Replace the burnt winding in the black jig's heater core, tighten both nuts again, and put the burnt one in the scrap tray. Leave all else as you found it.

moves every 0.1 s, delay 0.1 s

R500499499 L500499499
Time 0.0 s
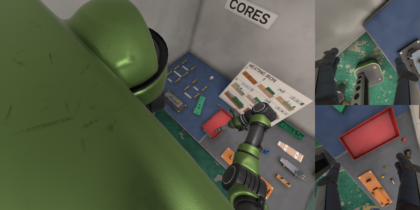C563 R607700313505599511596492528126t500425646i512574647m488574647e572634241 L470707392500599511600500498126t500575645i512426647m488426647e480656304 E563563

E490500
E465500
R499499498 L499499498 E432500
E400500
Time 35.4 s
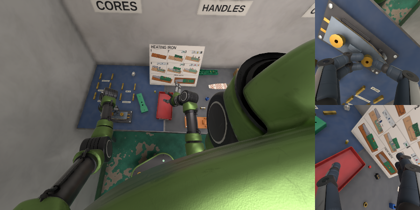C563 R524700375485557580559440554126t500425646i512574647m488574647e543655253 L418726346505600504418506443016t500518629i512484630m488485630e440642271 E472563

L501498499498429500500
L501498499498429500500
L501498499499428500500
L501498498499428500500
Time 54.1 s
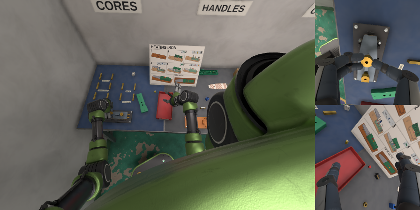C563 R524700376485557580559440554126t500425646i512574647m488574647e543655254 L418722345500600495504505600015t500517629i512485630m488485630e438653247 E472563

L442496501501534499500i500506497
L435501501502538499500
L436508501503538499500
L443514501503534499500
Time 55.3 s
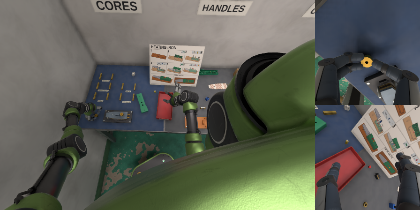C563 R524700375485557580559440554126t500425646i512574647m488574647e543655253 L386736346500600498564501577015t500517629i512485630m488485630e415636269 E472563

Lt500495499m500506497
hold
hold
L500499499
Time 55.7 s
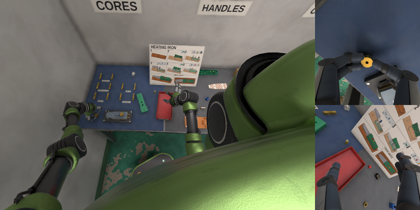C563 R524700376485557580559440554126t500425646i512574647m488574647e543655254 L386736346499600499564501577015t500517630i512485630m488485630e414636270 E472563

hold
hold
hold
hold
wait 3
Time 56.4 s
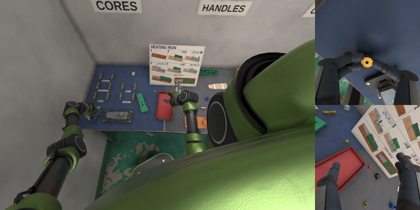C563 R524700375485557580559440554126t500425646i512574647m488574647e543655253 L386736346500600499564501577015t500517630i512485630m488485630e414636270 E472563

Lt500496498i500504498m500504498
Lt500499499i500501499m500501499
Lt500501500i500499500m500499500
Lt500502500i500498500m500498500
Lt500504500i500496500m500496500
Lt500505500i500495500m500495500
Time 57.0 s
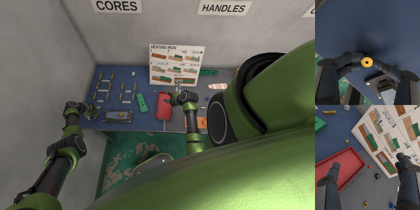C563 R524700375485557580559440554126t500425646i512574647m488574647e543655253 L386736346500600498564501577019t500519630i512483630m488483630e414636270 E472563

Lt500506500i500493500m500494500
Lt500504500i500495500
hold
hold
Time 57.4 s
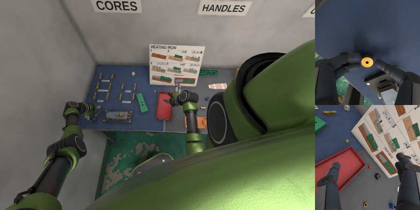C563 R524700375485557580559440554126t500425646i512574647m488574647e543655253 L386736346500600499564501577031t500525630i512477630m488477630e415636270 E472563

L501498499
L501496499
L501491498501502501500
L503477498504506503500
L505463498508510505500
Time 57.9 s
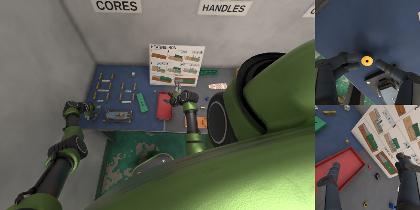C563 R524700375485557580559440554126t500425646i512574647m488574647e543655253 L386734346499600499565501576031t500525630i512477630m488477630e415637268 E472563

L509458497513517509500
L514464495520526513500
L518474495525534518500
L520483495527538523500
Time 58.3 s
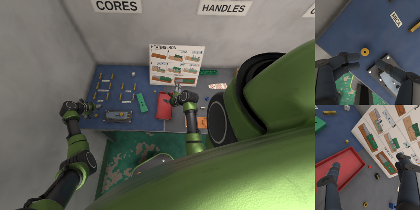C563 R524700375485557581559440554126t500425646i512574647m488574647e543655253 L389722346490598517580498560031t500525630i512477630m488477630e423647256 E472563

L520487496526539527500
L520490496524538529500
L520491496522537532500
L521492496519536534500
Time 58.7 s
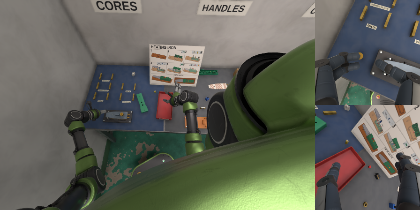C563 R524700376485557580559440554126t500425646i512574647m488574647e543655254 L395717346477582552597514521031t500525630i512477630m488477630e433654241 E472563

L522492497514536537500
L523493497508536538500
L524494498502536539500
L524496498495535539500
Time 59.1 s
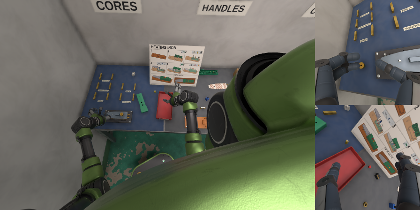C563 R524700376485557581559440554126t500425646i512574647m488574647e543655254 L402714345474561575584553486032t500525630i512477630m488477630e440656231 E472563

L524498499491535539500
L524499498489534540500
L524499498489534540500
L524499498489533540500
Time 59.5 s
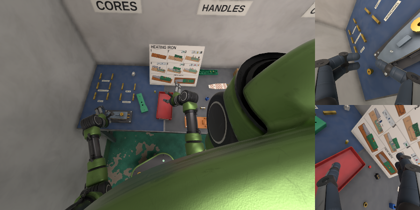C563 R524700376485558580559440554126t500425646i512574647m488574647e543655254 L411714345478557579539579453032t500525630i512477630m488477630e442657228 E472563

L523499499489534539500
L523500499486534538500
L523501499482535535500
L522502500477535531500
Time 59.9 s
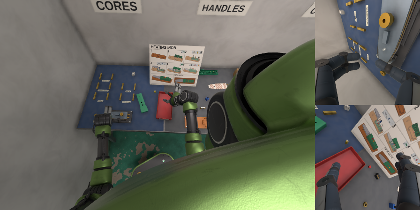C563 R524700376485557581559440554126t500425646i512574647m488574647e543655254 L419714345484560578479576438032t500525630i512477630m488477630e444657227 E472563

L520503501473536527500
L519505501469536523500
L518506501466536519500
L518507501465537515500
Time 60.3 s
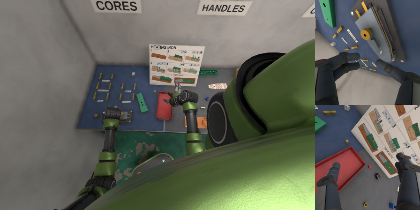C563 R524700376485557580559440554126t500425646i512574647m488574647e543655254 L426716345492579561432541439032t500525630i512476630m488477630e445656234 E472563

L518507502465538512500
L517508502465539508500
L516510501466538505500
L514515501470533503500
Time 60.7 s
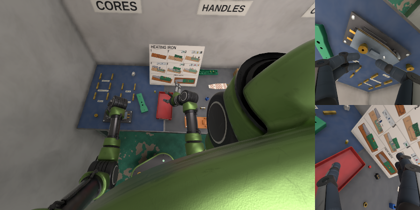C563 R524700376485558580559440554126t500425646i512574647m488574647e543655254 L432719345500597526407509466032t500525630i512476630m488477630e446652249 E472563

L511517500477526501500
L507516499487515501500
L503512499
L501507498499502500500
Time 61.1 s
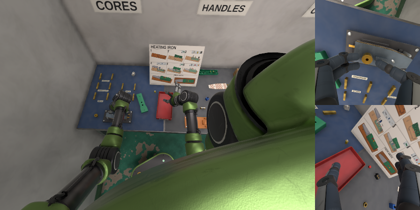C563 R524700375485558580559440554126t500425646i512574647m488574647e542655253 L435725344502600500400502492032t500525630i512476630m488477630e447647262 E472563

hold
hold
hold
hold
L499500500t500495499i500505500m500504500
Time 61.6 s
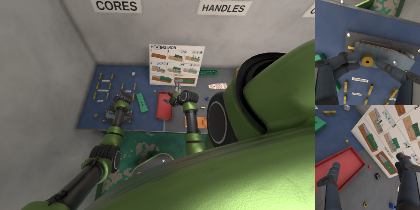C563 R524700376485557580559440554126t500425646i512574647m488574647e543655254 L436726345502600500400502493032t500525630i512476630m488477630e448646263 E472563

L499501500
Lt500495500m500504500
Lt500495500i500505500m500504500
L500499499500499500500t500496500i500505500m500504500
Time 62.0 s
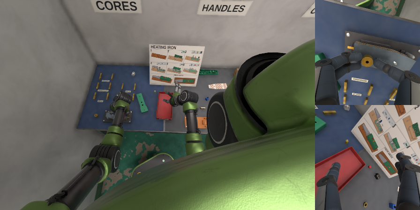C563 R524700375485557580559440554126t500425646i512574647m488574647e543655253 L435727345502600500400502493023t500520629i512481630m488481630e448646263 E472563

Lt500501500i500505500m500504500
L501499499500497500500t500501500i500505500m500504500
L501499499500493500500t500499500i500501500m500499500
L501499499500478500500t500493497i500503498m500502499
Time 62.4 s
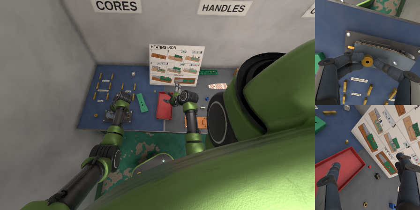C563 R524700376485557580559440554126t500425646i512574647m488574647e543655254 L436726345502600500400502490019t500520630i512485631m488485630e448646264 E472563

L500500499500462500500t500488493i500506496m500506497
L500499500500446500500t500485491i500509495m500510495
L500498499500437500500m500509496
L500498499499432500500t500487493
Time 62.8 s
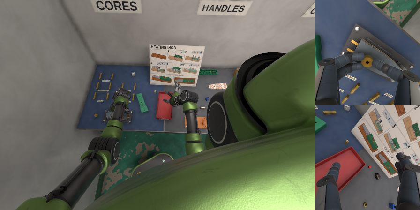C563 R524700376485557580559440554126t500425646i512574647m488574647e543655254 L436727345502600501415502448015t500518628i512485630m488485630e447642271 E472563

L500498499499431500500
L499498499499430500500
L499498499499430500500
L500498499499429500500
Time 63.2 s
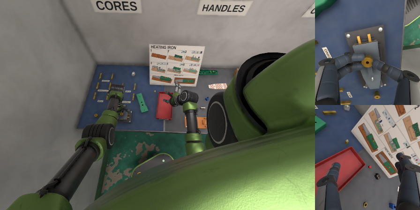C563 R524700375485557580559440554126t500425646i512574647m488574647e543655254 L436727345501600503478503402015t500517628i512486630m488485630e443633282 E472563

L500498499499429500500
L500498499499429499500
L500498499499430499500
L500499498499430499500
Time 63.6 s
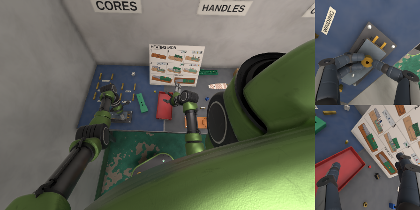C563 R524700375485557580559440554126t500425646i512574647m488574647e543655253 L436726345498600502557502418015t500517628i512485630m488485630e438633281 E472563

L500499499500430499500
L500499499500430499500
L500498499501430499500
L500498499501430499500i500510495m500510495
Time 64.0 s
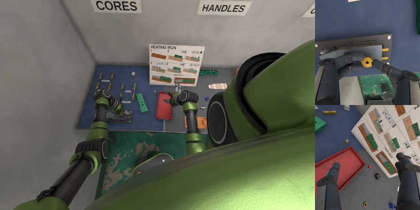C563 R524700375485557580559440554126t500425646i512574647m488574647e543655254 L436726345497600500599503485015t500517628i512485630m488485630e436643269 E472563

L500498499501429499500
L500498499501429499500
L500498499501430499500
L500499499501433500500
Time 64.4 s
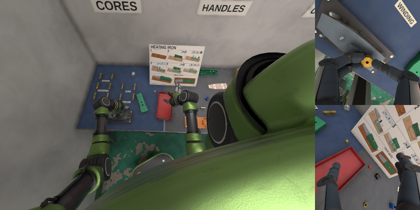C563 R524700375485558580559440554126t500425646i512574647m488574647e543655253 L436726345498600498578503563015t500517628i512485630m488485630e439650254 E472563

L500499499502437500500
L500498499502453500500
L500498499502473500500t500489494m500510494
hold
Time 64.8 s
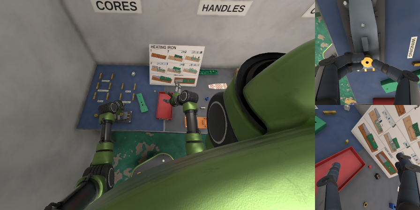C563 R524700376485557580559440554126t500425646i512574647m488574647e542655254 L435726345500600498522502598015t500517628i512485631m488484630e442653245 E472563

L500499500501497500500t500493497i500507496m500507495
hold
hold
L500498499t500495498i500505498m500505498
L500497499500502500500t500499499i500501499m500501499
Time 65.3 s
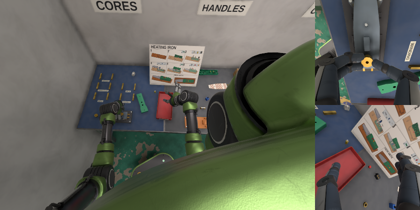C563 R524700376485557580559440554126t500425646i512574647m488574647e543655254 L436726345500600498516502599016t500517629i512485630m488484630e443654244 E472563

L500497500500504500500t500501500i500499500m500499500
L500498500500509500500t500502500i500497500m500497500
L500498499500523500500t500503500i500496500m500496500
L500499499500538500500t500504500i500496500m500496500
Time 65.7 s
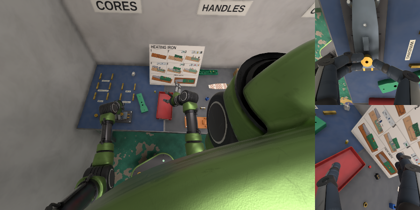C563 R524700376485557580559440554126t500425646i512574647m488574647e543655254 L436726345500600498521502598018t500519629i512484631m488483631e442654244 E472563

L501499499500554499500t500502500i500495500m500496500
L501500500500563499500t500502500
L501499500501569499500
L501499500501571499500
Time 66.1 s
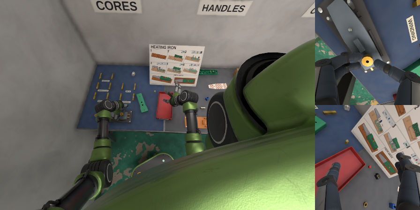C563 R524700376485557580559440554126t500425646i512574647m488574647e543655254 L436726345498600498568503573026t500522629i512479631m488479631e440652250 E472563

L501498499501571499500
L501498498500571499500
L500498498500571499500
L501499498499571499500
